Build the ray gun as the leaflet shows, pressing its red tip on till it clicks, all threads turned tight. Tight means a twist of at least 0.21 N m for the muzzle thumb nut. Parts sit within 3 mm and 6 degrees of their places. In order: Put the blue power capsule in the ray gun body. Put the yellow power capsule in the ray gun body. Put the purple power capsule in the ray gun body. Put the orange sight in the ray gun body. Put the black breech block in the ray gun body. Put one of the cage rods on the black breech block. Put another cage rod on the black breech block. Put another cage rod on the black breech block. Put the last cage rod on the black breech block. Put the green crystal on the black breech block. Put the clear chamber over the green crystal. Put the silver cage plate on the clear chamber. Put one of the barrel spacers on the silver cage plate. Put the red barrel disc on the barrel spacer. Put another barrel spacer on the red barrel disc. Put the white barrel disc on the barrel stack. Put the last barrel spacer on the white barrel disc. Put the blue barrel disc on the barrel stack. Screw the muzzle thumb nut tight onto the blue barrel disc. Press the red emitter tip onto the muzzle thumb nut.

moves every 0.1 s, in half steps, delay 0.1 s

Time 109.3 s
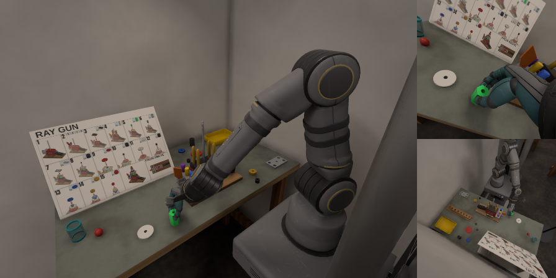C527 R471618357472595487458501591023t512520605i520555606m506555606e551517340

Rt501515497i499493498m500496498
Rt502516496i499493498m500495498
Rt502514497
Rm499494498
R499486502i499492498
R501466503
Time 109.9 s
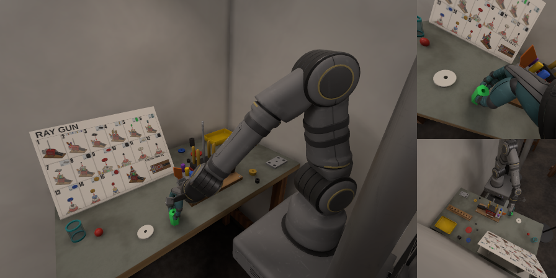C527 R471618357472595487458501591021t513522604i520554606m506555605e551517340

R502428505500498500500
R506390511500496500500
R513358521500490500500e611492534
R520340535500484500500
R530338547500476500500
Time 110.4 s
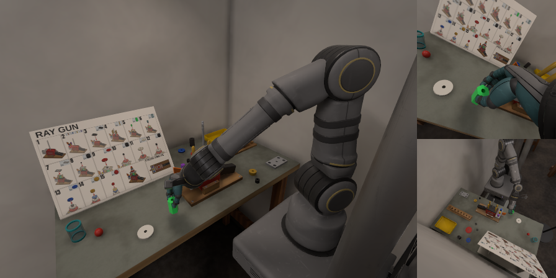C527 R471603358472595487457500590021t513522604i520554606m505555605e563515343

R538342564498470499500
R545348578501462498500e604528562
R550356591501456498500e591536571
R557366600501450498500e575542580
R561372606501448498500e558544583
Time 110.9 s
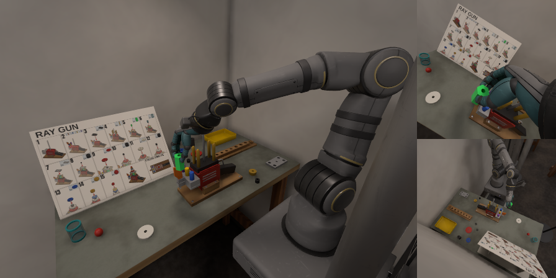C527 R478571370475595481439500580021t513522604i520554606m505555605e586518354

R562376609500446500500e537544583
R560378610500446500500e513540582
R553406596500452500500e500534572
R540452574503464499500e498528556
R526490546503478499500
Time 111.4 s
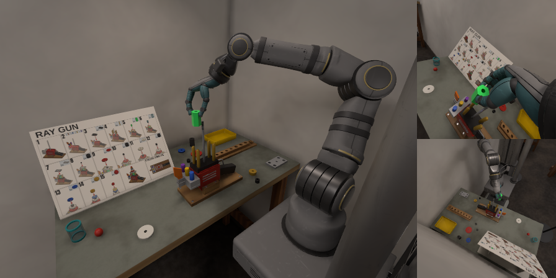C527 R490546391484595473415501553021t513522604i520554606m505555605e593527370

R512506523
hold
hold
hold
hold
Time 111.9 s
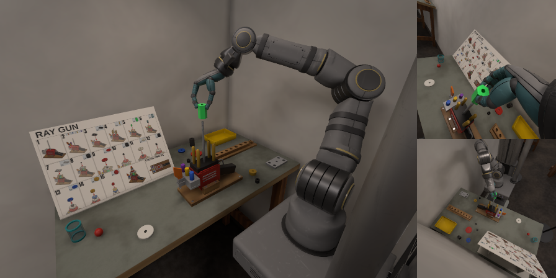C527 R494545396487595473411500545021t513522604i520554606m505555605e593529374

R499502502
R498506504499498502500
R498512504
R500514504500498504500
R500514504
R501514503
R499514502
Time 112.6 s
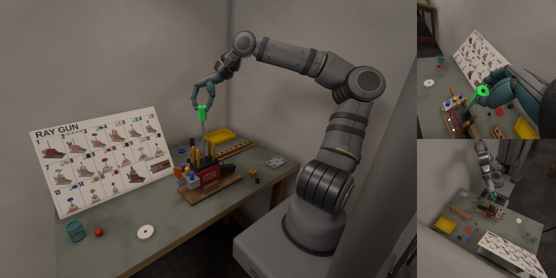C527 R493547397485595473410499544021t513522604i520554606m505555605e594530375

R499514502
R499514502t500514496m501495498
R500514500
R500514500
R500514500
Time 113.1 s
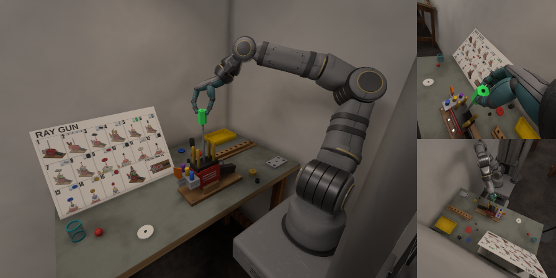C527 R493550397485595473410498544020t512522604i520554606m506555605e595531375

R499514502
R499512502t502513497m499494498
R499512502
R500514500
R500514500
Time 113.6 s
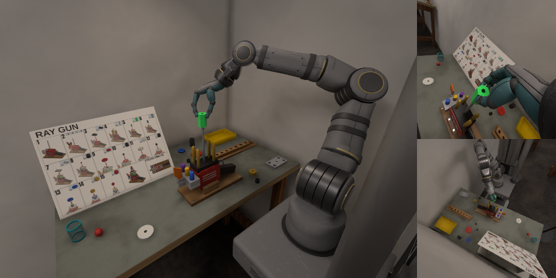C527 R493553397485595473410498544021t512522604i520554606m506555605e596531375

R501514503
R501514503t503514496i498492497
R501512503
hold
R500506500
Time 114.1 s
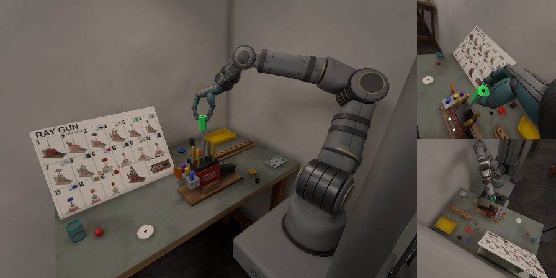C527 R493556397485595473410498544020t513522604i520554605m505555605e597532375

hold
hold
hold
R499520502
R499544502
R499578502499500497500e511514509
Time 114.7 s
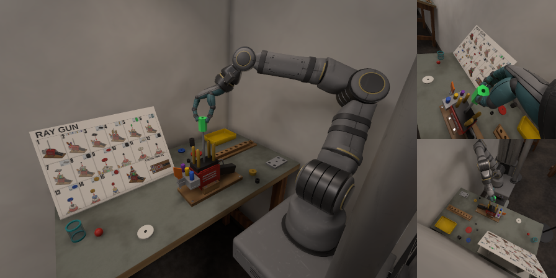C527 R493557397485595473410498544020t513522604i519554605m505555605e597532375

R500600500
R500616500
R500618500
R500606500501498498500
R500584500
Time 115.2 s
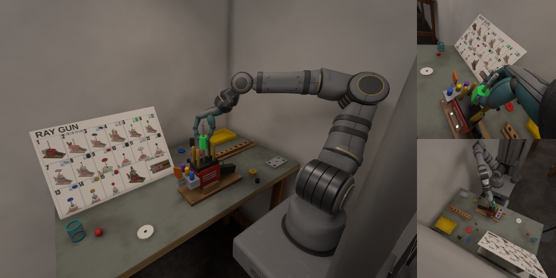C527 R493576397486595472410500544020t513522604i519554605m505555605e599534376

R500554500
hold
hold
hold
hold
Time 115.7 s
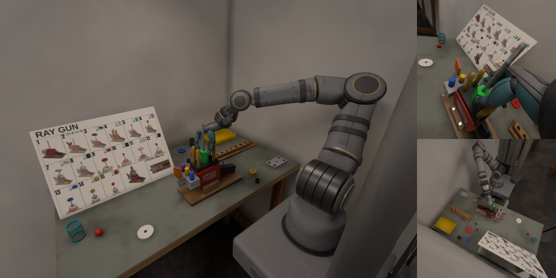C527 R493587397487595472410500543020t513522604i519554605m505555605e599534377

Rt500510498i500494499m500496499
Rt500503499i500498499m500499499
R499500502t500499500i500501500m500501500
R499496502t500499500m500501500
R499480502t500499500i499502500m500502500e503506503
R500454500t500498500i500503500m500503500
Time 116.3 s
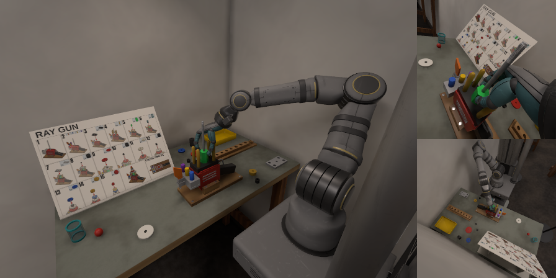C527 R493587397487595472410500543024t513520604i520556605m505556605e599534377

R498414499t500494500i500507500m500506500
R490384493t500489500i500512500m500511500
R460400466498502499500t500486500i500515500m500515500
R429440433498506499500e442454482
R404494403500508500500e427446473
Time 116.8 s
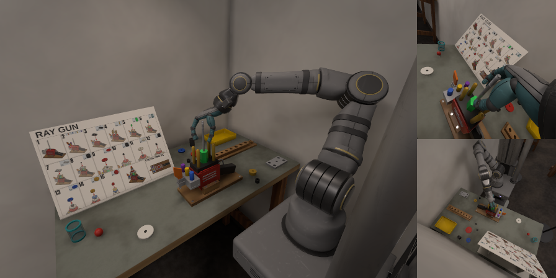C527 R492572396487595473410500544044t512511605i519567606m506567605e597533376

R396530386499508502500
R398550376499508502500
R402558372499508502500
R405560371499510502500i501501500
R408560374
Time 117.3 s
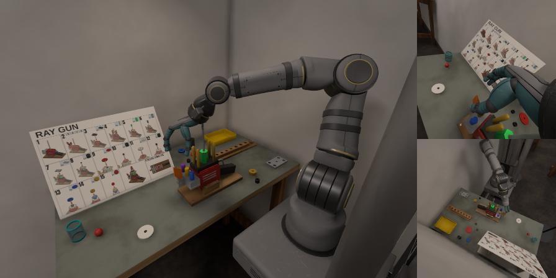C527 R472575374486595473412501548057t512504604i519573605m506574605e581521367

R418554391500508500500
R430544414500506500500
R441534434500506500500
R440526442501506503500
R421532436500506504500
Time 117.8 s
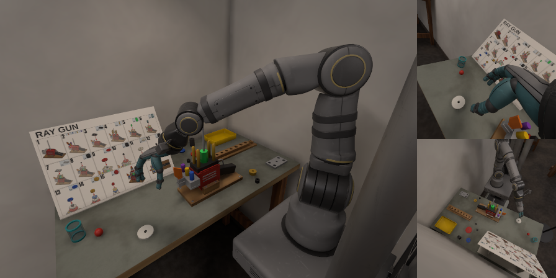C527 R457585353485595474415501553058t512504604i520574605m506574605e561515346

R393546429500508504500
R369562436499508502500
R356568450498510499500
R347566476498508499500
R344560499497508501500
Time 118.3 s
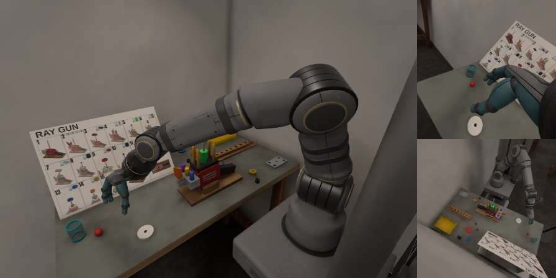C527 R436594340483596476418500557058t512504604i520574605m506574605e539524323

R345554523497508501500
R354550536
R389550537497506501500
R427548530
R464532519
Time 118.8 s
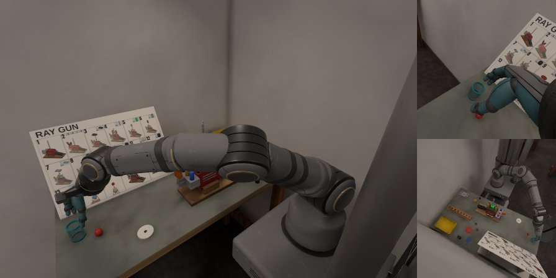C527 R406606343483596476421501561058t512504604i520574605m506574605e513548325

hold
R496504505
R499498502
hold
hold
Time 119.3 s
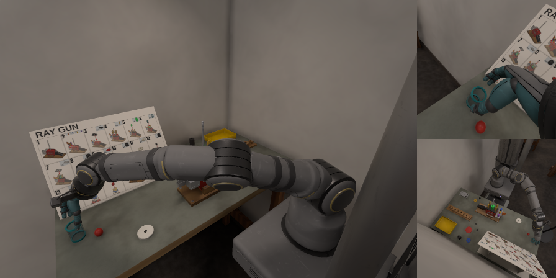C527 R401610345482595475421501562058t512504604i520574605m506574605e509555328

R499514502501500503500t500506500i500495500m500495500
R500532504
R500540504m500495500
R501534503t500505500i500495500m500495500
R501520503t500505500i500495500m500495500
Ri500495500m500495500
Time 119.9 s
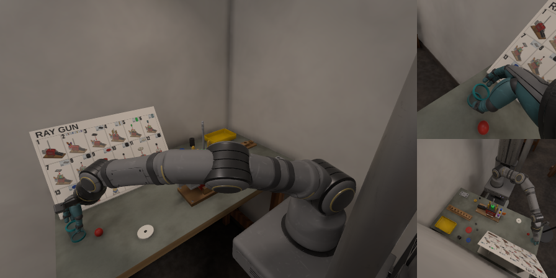C527 R401615345481595476421500562046t513510604i520569605m506568605e508556328

Rt500504500i500495500m500495500
Rt500504500i500495500m500495500
Rt500504500i500495500m500495500
Rt500504500i500494500m500495500
Rt500501500i500499500m500499500
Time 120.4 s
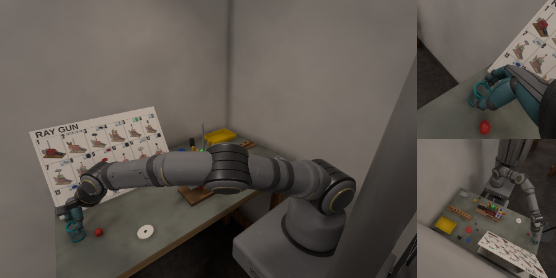C527 R401617345481595476421500562034t513515605i520561606m505561605e508557328

R502500501t500506499i499498499m500498499
Rt501511498i499496499m500497499
Rt501513497i499494498m500495498
Rt501512498i499494499
Rt501512498i499492499m500494498
hold
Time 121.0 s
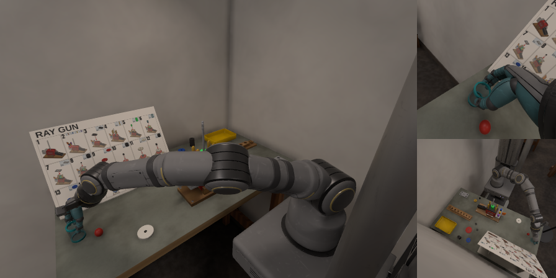C527 R401617345481595476421500562031t513517604i520561605m506560605e508557328

hold
R501476503
R508452508
R530418526
R557398550500502500500e546414498
R581390576e562396507
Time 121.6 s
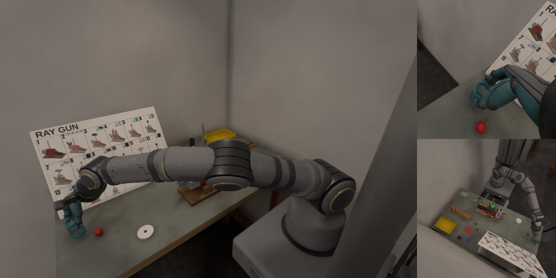C527 R402611346481595476421500562031t513516604i520560606m506559605e509553328

R594392596500504500500
R596398611
R597400619500504500500
R594402622
R593402624499504497500
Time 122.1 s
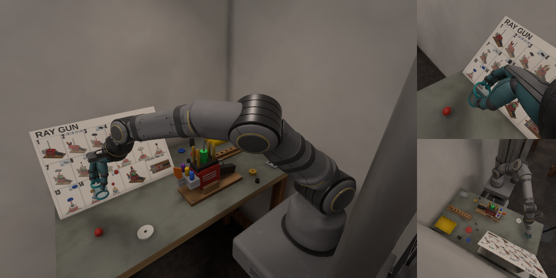C527 R419590364480595476422499563031t513516604i520560606m506559605e522533332

R592402622
R595400619499504497500
R600398612
R608398604500504500500e558468531
R615398592
